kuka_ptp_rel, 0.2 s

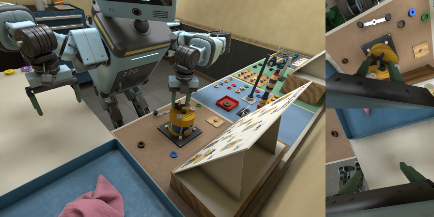R joints 68 128 -22 131 124 -82 20, 295 -439 211, 0 0 -100, 0 -100 0, 110. L joints 136 8 -89 92 -78 92 47, 470 -33 142, 0 1 -100, 60 80 0, 48. Torso joints 293. Base. Camera 862 -513 577, -57 55 -61, 66 75 6

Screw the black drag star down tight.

R: PTP_REL {A1 0.08, A2 0.09, A3 0.22, A4 -0.11, A5 0.21, A6 -0.18, A7 -0.06}
L: PTP_REL {A1 -0.27, A2 -0.27, A3 0.61, A4 -0.41, A5 -0.47, A6 0.64, A7 -24.06}
L: GRIP(37.7)
SET_torso({t1 -1.5})
